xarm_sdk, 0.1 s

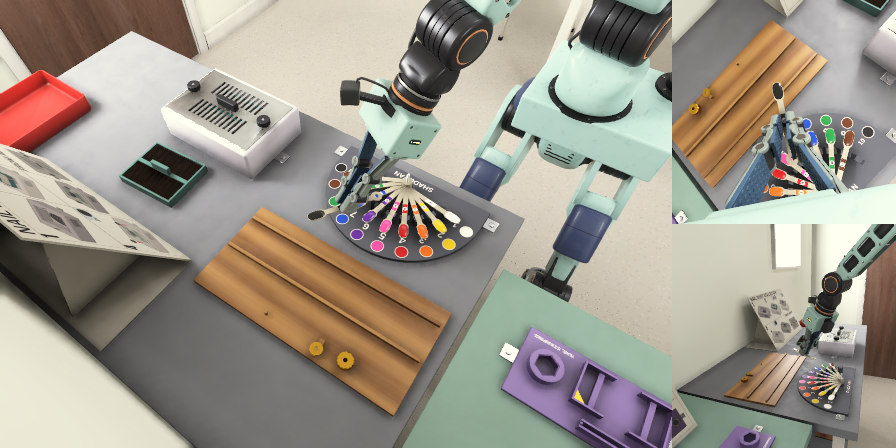R 503 -222 111, 40 -25 -88, -53 -85 0, 8. Base. Camera 860 30 667, -45 -35 -82, -59 81 -3
arm.set_servo_cartesian([503.3, -222.3, 110.8, -179.8, -28.4, -32.2])
arm.set_gripper_position(48)
base.move(0.0, 0.0, 0.0)

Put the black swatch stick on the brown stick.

arm.set_servo_cartesian([459.3, -228.2, 114.6, -180.2, -27.8, -48.4])
arm.set_gripper_position(0)
base.move(0.0, 0.2, 0.0)
